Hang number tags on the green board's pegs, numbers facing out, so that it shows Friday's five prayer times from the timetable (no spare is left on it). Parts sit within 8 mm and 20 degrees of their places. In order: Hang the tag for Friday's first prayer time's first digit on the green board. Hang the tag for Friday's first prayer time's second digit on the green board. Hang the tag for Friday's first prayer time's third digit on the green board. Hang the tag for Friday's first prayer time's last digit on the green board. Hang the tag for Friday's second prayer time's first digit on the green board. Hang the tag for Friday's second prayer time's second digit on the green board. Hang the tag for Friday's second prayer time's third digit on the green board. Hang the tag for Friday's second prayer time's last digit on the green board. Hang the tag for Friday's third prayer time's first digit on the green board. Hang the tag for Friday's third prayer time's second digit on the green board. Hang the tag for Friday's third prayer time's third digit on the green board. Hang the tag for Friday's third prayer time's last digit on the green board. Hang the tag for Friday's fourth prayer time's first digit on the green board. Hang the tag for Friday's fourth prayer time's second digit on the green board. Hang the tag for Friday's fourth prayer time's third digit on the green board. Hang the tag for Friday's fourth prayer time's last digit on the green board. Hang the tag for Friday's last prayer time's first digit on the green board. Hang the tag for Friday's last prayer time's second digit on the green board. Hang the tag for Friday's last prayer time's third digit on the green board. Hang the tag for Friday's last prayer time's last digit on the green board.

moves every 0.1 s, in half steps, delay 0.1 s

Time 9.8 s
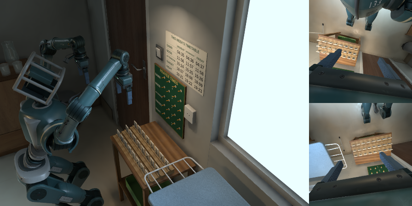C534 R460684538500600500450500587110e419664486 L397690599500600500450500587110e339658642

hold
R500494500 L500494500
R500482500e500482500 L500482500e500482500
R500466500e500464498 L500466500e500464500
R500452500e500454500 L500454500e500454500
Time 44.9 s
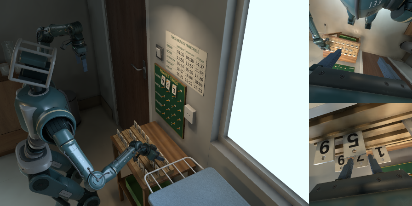C534 R505799551562571533453500588041e424760474 L396671599500600500450500587110e339639642

hold
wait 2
R500490500
R500470500
R504444507
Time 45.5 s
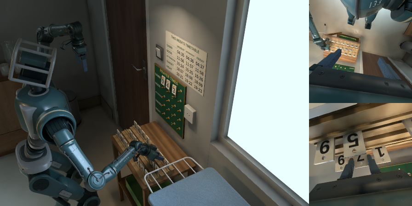C534 R505798551562571533453500588039e424760474 L397671599500600500450499587110e339639642

R510422519
R516408529
R518406535
R519408540
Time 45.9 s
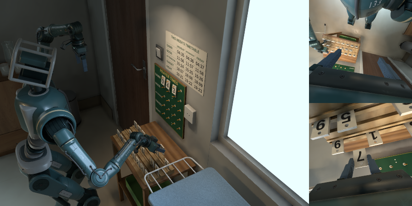C534 R507783555562571533453500588039e430757476 L396671599500600500450499587110e339639642

R521408540
R521408540
R521408542
R522410543
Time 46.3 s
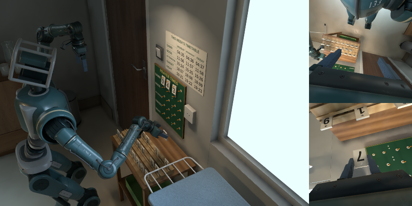C534 R511763564562571533453500588039e439752487 L396671599500600500450499587110e339639642

R522408543
R522410543
R524410545
R526410546
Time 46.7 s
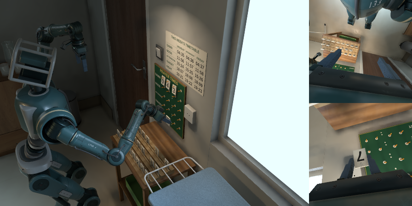C534 R516743573562571533453500588039e448744501 L396671599500600500450499587110e339639642

R526410544
R528412544
R530414545
R529430540
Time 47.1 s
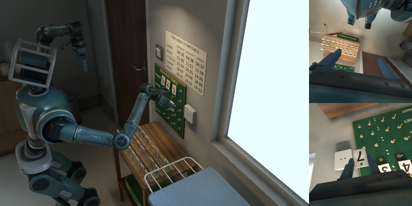C534 R522724583562571533453500588039e454730515 L396671599500600500450499587110e339639642

R525452531
R518474519
R508490508
hold
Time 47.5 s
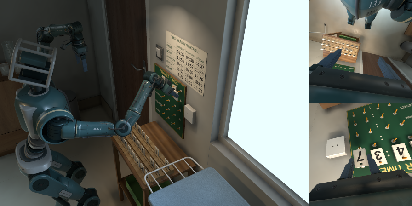C534 R527713589562571533453500588039e456719525 L396671599500600500450499587110e339639642

hold
R506498501
R512498503
R517498506
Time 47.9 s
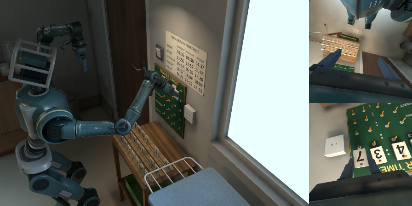C534 R528712590562571533453500588039e456719525 L396671599500600500450499587110e339639642

R520500509
R520502511
R518504511
R513502507
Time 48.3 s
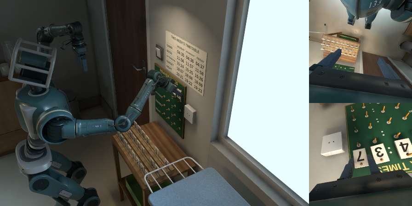C534 R532713592562571533453500588039e455716528 L396671599500600500450499587110e339639642

hold
hold
R500500500500500500510
R500500500500500500509
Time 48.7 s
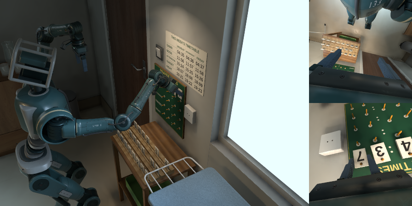C534 R533713593562571533453500588040e455715529 L396671599500600500450500587110e339639642

hold
hold
R496500499
R482500489
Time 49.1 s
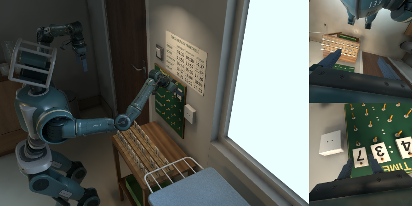C534 R533713593562571533453500588048e455715529 L396671599500600500450500587110e339639642

R464506481
R447532473e501554447
R435560470
R431576471
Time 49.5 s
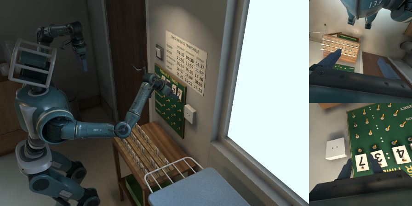C534 R524717588563570533453500588048e456722523 L396671599500600500450500587110e339639642

R431580473
R432582473
R433584471
R433584471
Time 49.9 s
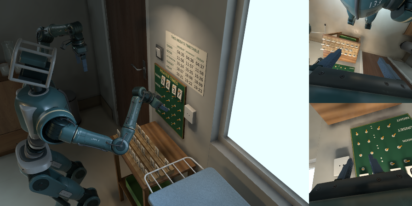C534 R510734582563570533453500588048e452738510 L396671599500600500450500587110e339639642

R433582471
R434584474
R434584474
R434582474
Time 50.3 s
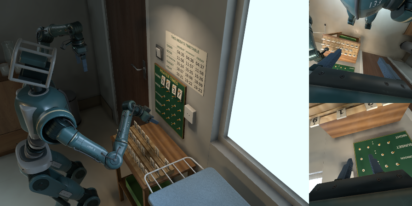C534 R495752576563571533453500588048e444751498 L396671599500600500450500587110e339639642

R434584474
R436584474
R437584472e450522442
R436584474e450518444
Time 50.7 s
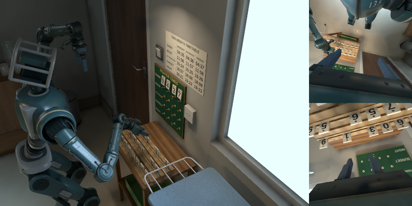C534 R481769570563571533453500588048e433759486 L396671599500600500450500587110e339639642

R436582474e448518450
R438584474e447518456
R442580475e448514460
R455564481e458508471
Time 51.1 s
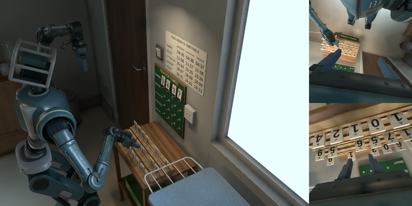C534 R468787565562571533453500588048e422763475 L396671599500600500450500587110e339639642

R470546488e471504483
R485526494e487502493
hold
hold
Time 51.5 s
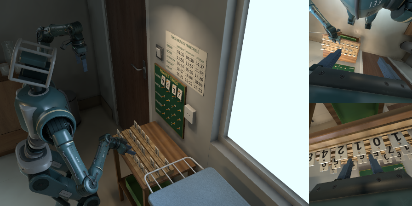C534 R462796562563571533453500588048e415764470 L396671599500600500450500587110e339639642

hold
hold
R500520500
R500540500
R500544500
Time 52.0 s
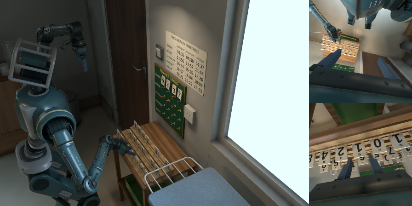C534 R462798562562571533453500588048e415764470 L396671599500600500450500587110e339639642

R500534500
R500520500
hold
hold
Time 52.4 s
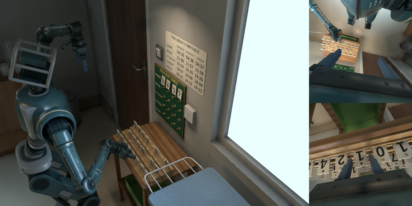C534 R462805562562571533453500588048e412766471 L396671599500600500450500587110e339639642

hold
R500500500500500500482
hold
hold
hold
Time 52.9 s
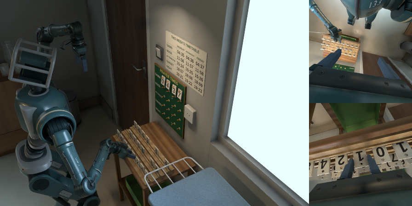C534 R462805562562571533453500588039e412766471 L396671599500600500450500587110e339639642

hold
hold
R500488500
R500470500
R506448510
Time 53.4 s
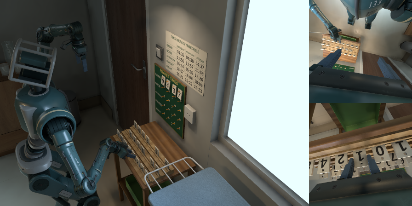C534 R462803562562571533453500588039e413766470 L396671599500600500450499587110e339639642

R516428529
R526418546
R533418558e554506575
R538422565e556500584
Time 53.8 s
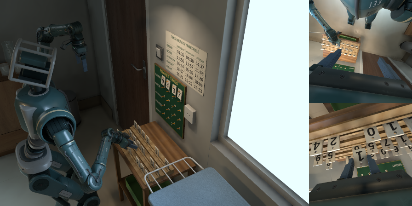C534 R466787569562571533453500588039e419766477 L396671599500600500450499587110e339639642

R539426567e552496589
R539428567e550490591
R539430567e546482590
R540430570e544474589
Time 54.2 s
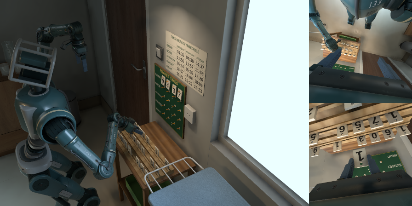C534 R475772584562571533453500588039e430765496 L396671599500600500450499587110e339639642

R542430570
R542432570
R542432570
R542434570
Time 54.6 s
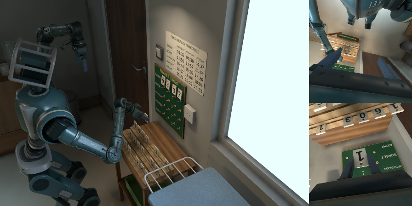C534 R484757599562571533453500588039e439758516 L396671599500600500450499587110e339639642

R542434570
R544434571
R546436573
R548438574502500499500
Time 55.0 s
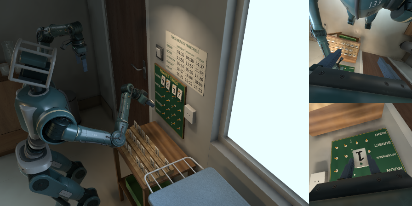C534 R493743614562571533453500588039e444746533 L396671599500600500450499587110e339639642

R548440572
R545450560
R537466544
R525482525
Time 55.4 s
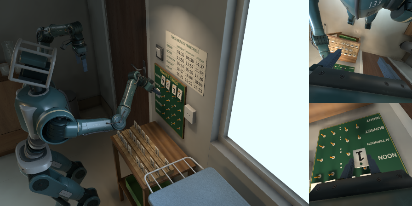C534 R503731629562571533453500588039e444730548 L396671599500600500450499587110e339639642

R512494509
hold
hold
hold
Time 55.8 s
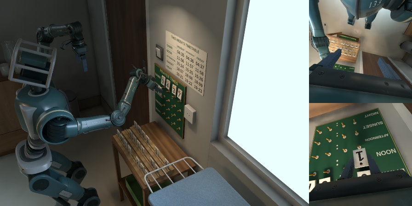C534 R505730631562571534453500588039e444725552 L396671599500600500450499587110e339639642

hold
R505500503
R513498505
R517498508
R518500511
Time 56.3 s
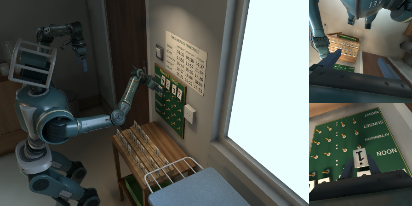C534 R506730631562571533453500588039e444724552 L396671599500600500450500587110e339639642

R520502511
R520502511
R513500507
hold
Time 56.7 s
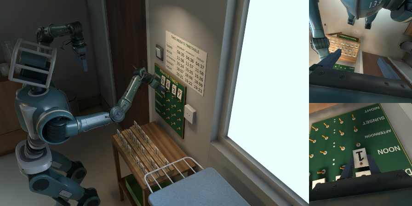C534 R510730634562571534453500588039e443721555 L396671599500600500450499587110e339639642

hold
hold
R502500500500502500510
R502500500500502500509
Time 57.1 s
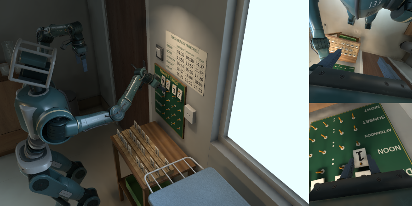C534 R511730634562571533453500588040e443720555 L396671599500600500450499587110e339639642

hold
hold
R490502500
R473502491
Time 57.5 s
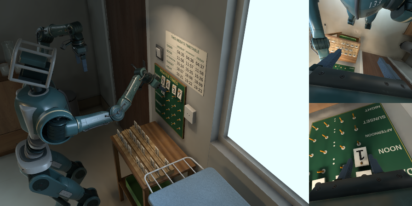C534 R511730634562571533453500588048e443720555 L396671599500600500450499587110e339639642

R453520482
R438548483e502566466
R432574491
R433584496
